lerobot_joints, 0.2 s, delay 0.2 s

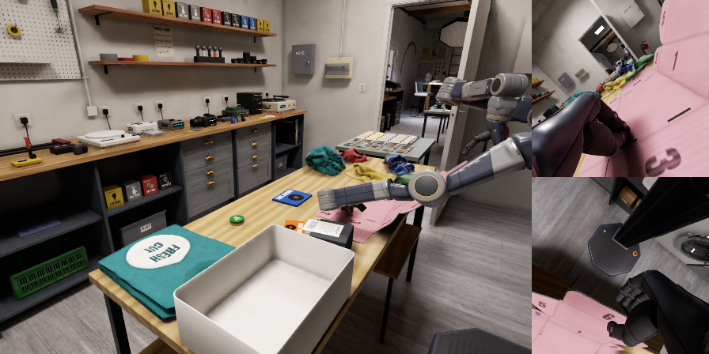R joints 4 104 -72 121 108 -100 -57, 252 -17 1061, 65 -3 -76, -76 5 -65, 34, tips 15 22 124, 21 71 125, 4 71 125, -13 72 122, -27 74 109. L joints 13 60 -34 9 100 -85 -112, 608 97 814, 5 -52 -85, -5 85 -52, 0, tips 15 -48 121, 22 -52 126, 4 -49 123, -12 -47 122, -28 -49 110. Torso joints 571. Base. Camera 215 1154 1336, 57 -75 -33, -80 -61 -1
{"right_j1.pos": 4.0, "right_j2.pos": 103.6, "right_j3.pos": -71.6, "right_j4.pos": 120.5, "right_j5.pos": 107.9, "right_j6.pos": -100.1, "right_j7.pos": -57.1, "right_grip.pos": 35, "right_thumb_x.pos": 15.0, "right_thumb_y.pos": 22.4, "right_thumb_z.pos": 124.2, "right_index_x.pos": 20.6, "right_index_y.pos": 70.9, "right_index_z.pos": 125.3, "right_middle_x.pos": 4.0, "right_middle_y.pos": 71.3, "right_middle_z.pos": 125.3, "right_ring_x.pos": -12.5, "right_ring_y.pos": 72.1, "right_ring_z.pos": 121.6, "right_little_x.pos": -27.5, "right_little_y.pos": 73.9, "right_little_z.pos": 109.2, "left_j1.pos": 12.7, "left_j2.pos": 60.3, "left_j3.pos": -33.7, "left_j4.pos": 9.1, "left_j5.pos": 100.0, "left_j6.pos": -84.6, "left_j7.pos": -112.4, "left_grip.pos": 0, "left_thumb_x.pos": 14.5, "left_thumb_y.pos": -48.0, "left_thumb_z.pos": 121.0, "left_index_x.pos": 22.3, "left_index_y.pos": -51.8, "left_index_z.pos": 126.0, "left_middle_x.pos": 4.0, "left_middle_y.pos": -49.1, "left_middle_z.pos": 123.4, "left_ring_x.pos": -12.3, "left_ring_y.pos": -47.0, "left_ring_z.pos": 121.7, "left_little_x.pos": -28.0, "left_little_y.pos": -49.2, "left_little_z.pos": 109.6, "t1.pos": 570.7, "forward.pos": 0.0, "left.pos": 0.0, "turn_left.pos": 0.0}

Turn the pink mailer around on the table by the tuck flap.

{"right_j1.pos": 2.7, "right_j2.pos": 103.6, "right_j3.pos": -72.0, "right_j4.pos": 121.1, "right_j5.pos": 107.0, "right_j6.pos": -100.0, "right_j7.pos": -59.5, "right_grip.pos": 35, "right_thumb_x.pos": 14.5, "right_thumb_y.pos": 22.7, "right_thumb_z.pos": 124.5, "right_index_x.pos": 20.5, "right_index_y.pos": 70.3, "right_index_z.pos": 125.4, "right_middle_x.pos": 4.0, "right_middle_y.pos": 70.5, "right_middle_z.pos": 124.9, "right_ring_x.pos": -12.6, "right_ring_y.pos": 72.5, "right_ring_z.pos": 121.5, "right_little_x.pos": -27.3, "right_little_y.pos": 73.8, "right_little_z.pos": 109.1, "left_j1.pos": 11.1, "left_j2.pos": 61.2, "left_j3.pos": -33.6, "left_j4.pos": 4.7, "left_j5.pos": 99.8, "left_j6.pos": -84.1, "left_j7.pos": -114.6, "left_grip.pos": 0, "left_thumb_x.pos": 15.7, "left_thumb_y.pos": -47.3, "left_thumb_z.pos": 121.7, "left_index_x.pos": 21.3, "left_index_y.pos": -44.4, "left_index_z.pos": 123.4, "left_middle_x.pos": 4.1, "left_middle_y.pos": -48.9, "left_middle_z.pos": 124.7, "left_ring_x.pos": -12.3, "left_ring_y.pos": -47.0, "left_ring_z.pos": 121.7, "left_little_x.pos": -28.0, "left_little_y.pos": -49.2, "left_little_z.pos": 109.5, "t1.pos": 569.9, "forward.pos": -0.1, "left.pos": 0.0, "turn_left.pos": 0.0}
